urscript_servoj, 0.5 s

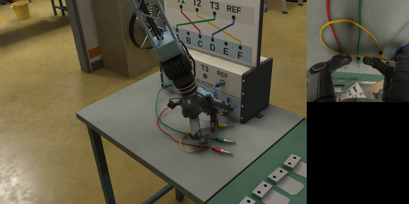R joints 18 85 3 75 -83 14 37, 801 -276 26, 24 -29 -93, 89 44 9, 28, tips 0 -28 161, 30 121 160, 0 23 161, -30 125 157. Torso joints 935. Camera 190 -979 735, 43 74 -52, 83 -55 -10
servoj([0.3152, 1.4764, 0.0462, 1.3059, -1.4449, 0.2462, 0.6409])
rq_move(209)
set_thumb([0.000, -0.028, 0.161])
set_index([0.030, 0.121, 0.160])
set_middle([0.000, 0.023, 0.161])
set_ring([-0.030, 0.125, 0.157])
set_torso([0.935])

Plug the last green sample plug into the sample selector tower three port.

servoj([0.3092, 1.4666, 0.0448, 1.3177, -1.4434, 0.2480, 0.6464])
rq_move(213)
set_thumb([0.000, -0.025, 0.158])
set_index([0.030, 0.126, 0.154])
set_ring([-0.030, 0.124, 0.156])
